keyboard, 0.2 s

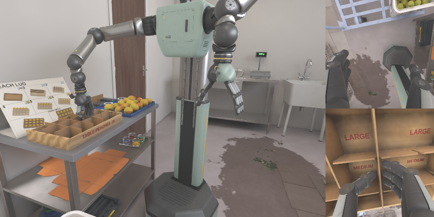R -449 354 1054, 4 99 12, 35 -12 93, 13, tips 0 -17 144, 23 14 147, 0 14 147, -23 14 146. L 200 166 643, 0 100 0, -81 0 58, 126, tips 0 76 145, 23 -74 147, 0 -74 147, -23 -74 147. Base. Camera 421, 1 27 96, 100 -2 0

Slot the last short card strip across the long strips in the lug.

R> r13 x1
